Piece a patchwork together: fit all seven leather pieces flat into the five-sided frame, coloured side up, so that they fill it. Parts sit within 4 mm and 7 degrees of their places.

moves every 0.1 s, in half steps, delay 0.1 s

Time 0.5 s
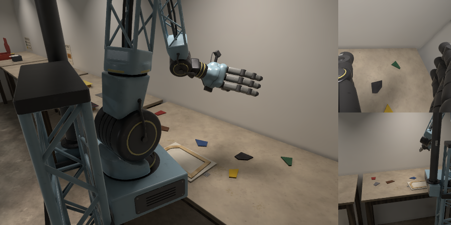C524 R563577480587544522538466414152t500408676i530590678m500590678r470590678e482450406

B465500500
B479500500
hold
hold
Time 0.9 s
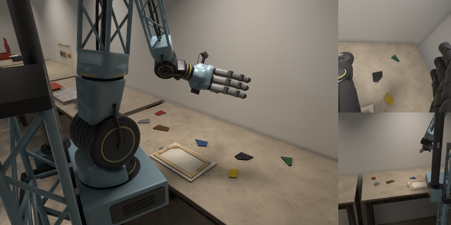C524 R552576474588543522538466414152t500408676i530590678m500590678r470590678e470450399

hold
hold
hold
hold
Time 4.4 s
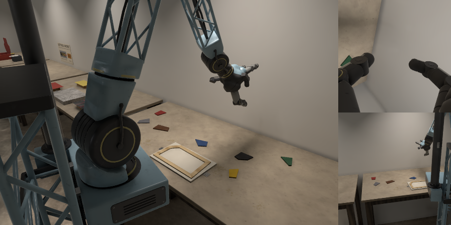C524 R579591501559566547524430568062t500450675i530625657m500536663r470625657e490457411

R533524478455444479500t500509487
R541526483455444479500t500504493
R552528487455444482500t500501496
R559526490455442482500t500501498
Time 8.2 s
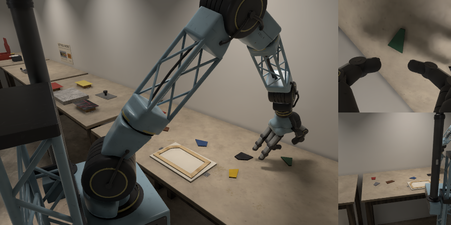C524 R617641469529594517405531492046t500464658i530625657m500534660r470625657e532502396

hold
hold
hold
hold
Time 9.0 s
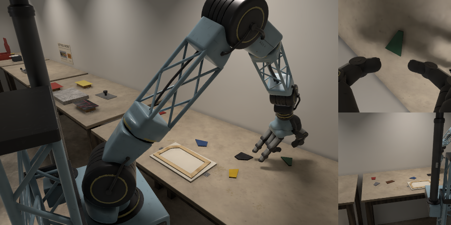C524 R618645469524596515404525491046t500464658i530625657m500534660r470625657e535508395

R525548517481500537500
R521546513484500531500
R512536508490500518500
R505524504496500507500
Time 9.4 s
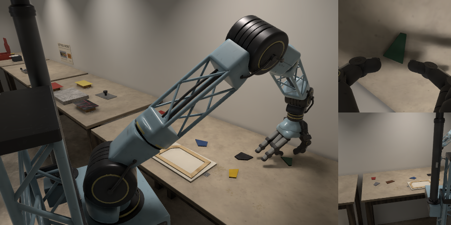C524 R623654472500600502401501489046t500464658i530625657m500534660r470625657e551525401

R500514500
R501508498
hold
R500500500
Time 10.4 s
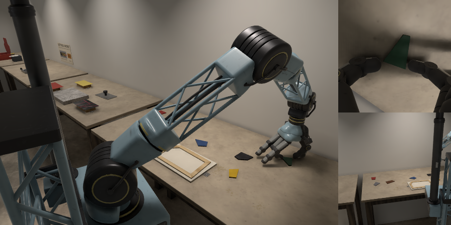C524 R623659473497600500401497490046t500464658i530625657m500534660r470625657e554530403

R501508498
R500500500
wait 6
R500496497
R500494497m500498500
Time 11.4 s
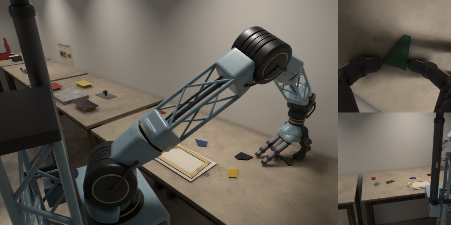C524 R623659473497600500401497490046t500465658i530625657m500534660r470625657e554530403

R500494500t500503500m500495500
Rm500495500
Rt500504500m500495500
Rt500506500m500495500
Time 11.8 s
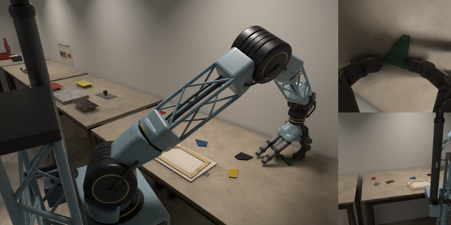C524 R623659473497600500401497490039t500467658i530625657m500529660r470625657e554530403

hold
Rt500499500m500499499
Rt500500499i500497503m500497498r500497503
Ri500494505r500494505
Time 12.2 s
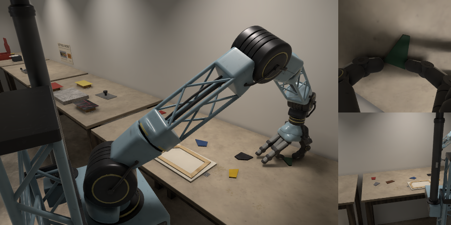C524 R623658473497600500401497490036t500468658i530625657m500528660r470625657e554530403

Ri500495504m500497499
hold
Ri500497503r500497503
Rt500502500i500497503r500497502
R500498500
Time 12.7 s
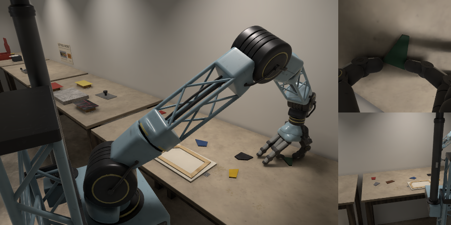C524 R623659473497600500401497490036t500468658i530619662m500527660r470619662e554530403

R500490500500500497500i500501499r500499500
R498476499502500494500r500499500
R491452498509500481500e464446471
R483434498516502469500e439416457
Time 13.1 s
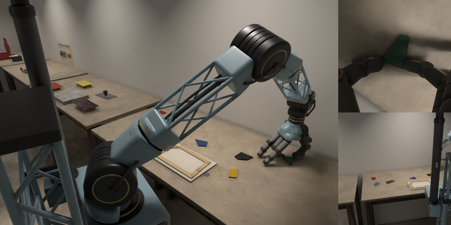C524 R623656473499600501401499490036t500468658i530617664m500527660r470615664e552528402

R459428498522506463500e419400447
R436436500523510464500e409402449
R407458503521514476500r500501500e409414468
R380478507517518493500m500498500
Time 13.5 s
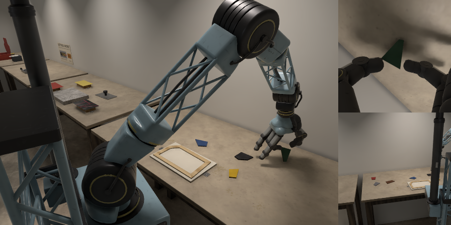C524 R616643472523596513403524495033t500469658i530616664m500525659r470614664e537509393

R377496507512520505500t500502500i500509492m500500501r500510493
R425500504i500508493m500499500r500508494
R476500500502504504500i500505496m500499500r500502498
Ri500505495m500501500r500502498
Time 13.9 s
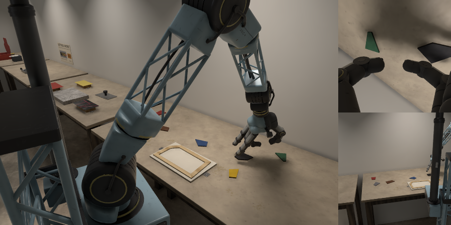C524 R595640473528594519404526509031t500470658i530620662m500525660r470623659e522497393

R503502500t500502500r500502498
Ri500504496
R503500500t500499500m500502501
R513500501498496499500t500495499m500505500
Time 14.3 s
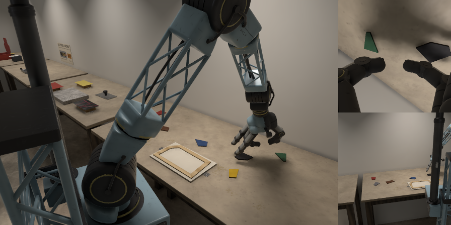C524 R595640473526594519404525509030t500472658i530620661m500525660r470624657e523498392

R524502503497492497500t500492500m500508500
R540504509495486496500
R556504512494482495500i500505496
R562504511494480495500
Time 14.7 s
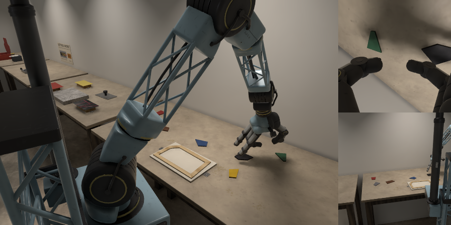C524 R600641474527594519404527503043t500466658i530621660m500532660r470624657e526500392

R562506511495480493500
R552504508495484493500i500501499
R539502507497488495500
R520500504
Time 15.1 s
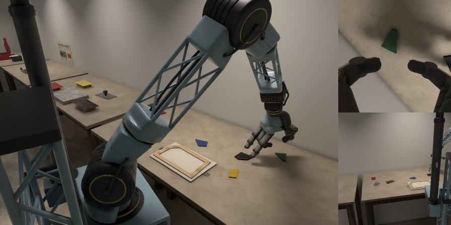C524 R612642477528594519405530489046t500464658i530625657m500533660r470624657e535506392

R507500501
hold
hold
R503510503496500507500
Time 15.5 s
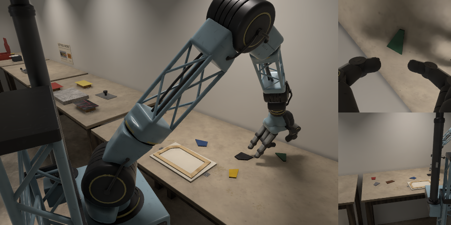C524 R614642477528594519406531486046t500464658i530625657m500533660r470624657e536508392

R510522506491500516500
R522538511485500527500e560562523
R524546515479500533500
R522550517478500534500
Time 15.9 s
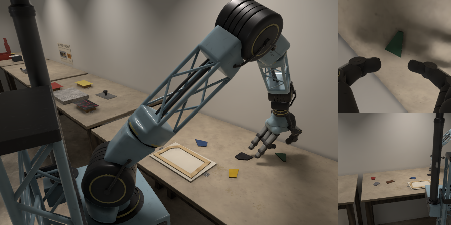C524 R616646478519597513403521485046t500464658i530625657m500534660r470624657e543515393

R521550513481500531500
R513542506489500519500
R505530504495500509500
R500516500
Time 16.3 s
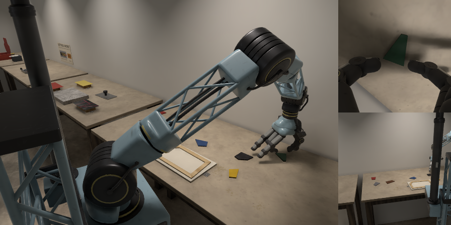C524 R620656481498600500401498483046t500464658i530625657m500534660r470624657e556532401

R500510500m500499500
Rt500504500m500495500
hold
Rm500495500
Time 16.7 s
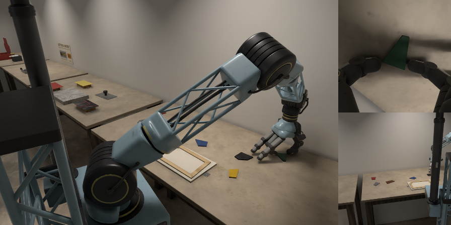C524 R620659481497600500401497483044t500464658i530625657m500532660r470624657e557534402

Rt500504500m500495500
Rt500505500
Rt500501499i500499500m500499499
Ri500497503m500498499r500496503
Ri500494505r500494505
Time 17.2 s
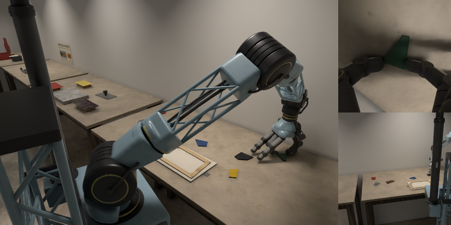C524 R620658481497600500401497483036t500469659i530624657m500528661r470624657e557534402

Rt500501499i500494505m500497499r500494505
Ri500496503r500496504
Rt500502500i500497502r500497502
hold
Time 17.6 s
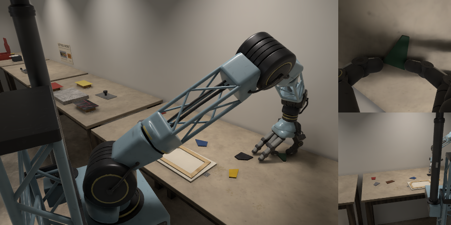C524 R620659481497600500401497483036t500468658i530618662m500528660r470618662e557534402

R500498500
R500490500501500498500
R498478499502500494500
R494454498510502482500e470448468
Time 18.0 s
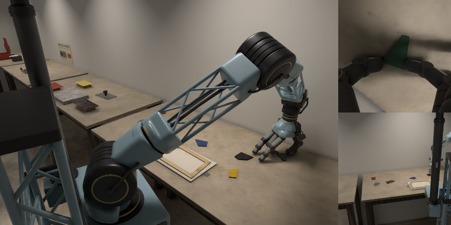C524 R620658481497600500401497483036t500468658i530616664m500528660r470616664e557533402

R486434498517502472500i500499501r500499501e446418453
R463428494523506464500e429400441
R440438495526510464500e418400439
R410456496524516476500e415410458
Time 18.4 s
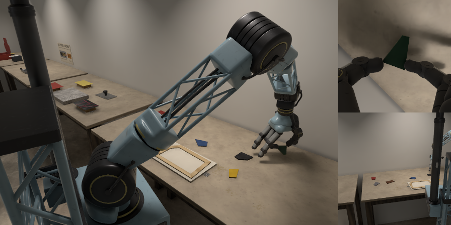C524 R617647481515598510402516486036t500468658i530616664m500528660r470616664e547519394

R386476496518520492500e417424486
R371492499513522503500e418436505
R364500498511524509500
R362500496509526514500
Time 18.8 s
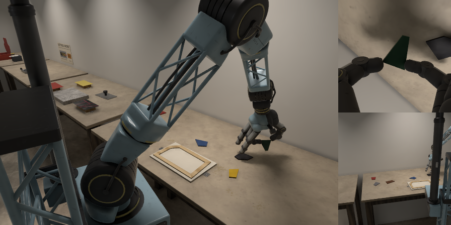C524 R596641480527594521404527503036t500468658i530615665m500528660r470615665e529502390

R364500498509524514500
R364502498509524514500
R362502496508524515500
R361500498508524515500
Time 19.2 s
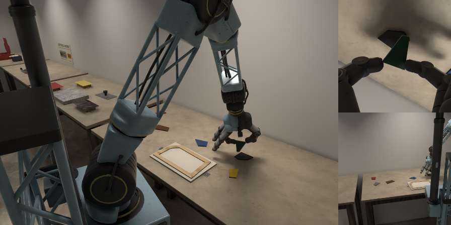C524 R567641479524594524404519522036t500468658i530615665m500528660r470615665e511491393

R364500498508524515500
R364502498507524517500
R362504499505524518500
R365514502495524524500
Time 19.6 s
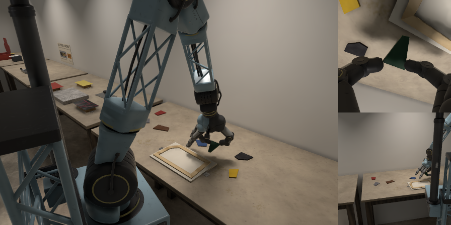C524 R539641477519595525409508540036t500468658i530615665m500528660r470615665e494484395

R368530502481524531500
R385546503471522533500
R405552505469518529500
R434546506477514520500
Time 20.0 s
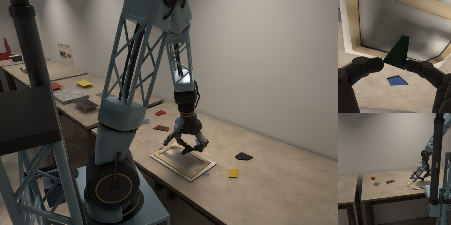C524 R512646476506599514417497556036t500468658i530615665m500528660r470615665e492484400

R463532502488508511500
R484516500
R494506500497500503500
hold
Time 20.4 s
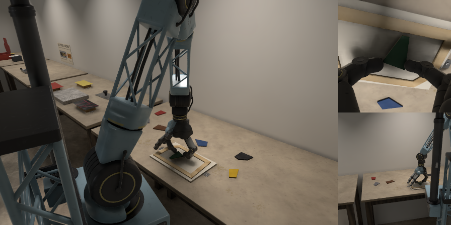C524 R502653476498600503421497561036t500468658i530615665m500528660r470615665e499489409

hold
R501500498501500498500
R501502498504500495500
R500504497505500491500
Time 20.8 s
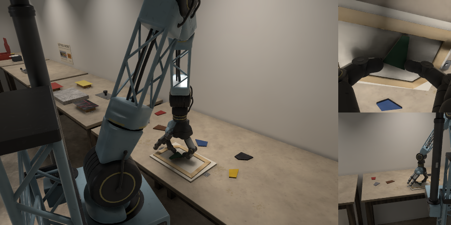C524 R502653477498600502421497561036t500468658i530615665m500528660r470615665e499489409

R500506497
R498510499
R502512501
R500508500t500501499m500498499
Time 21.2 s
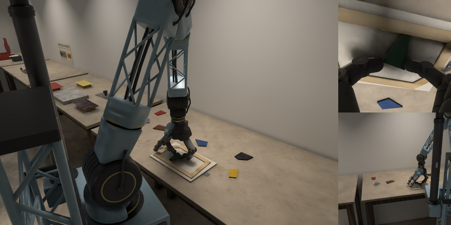C524 R502655476501600504421498561036t500468658i530615665m500528660r470615665e497488410

R500504500t500501500m500499500
Rt500499500m500501500
hold
Rt500498500m500502500
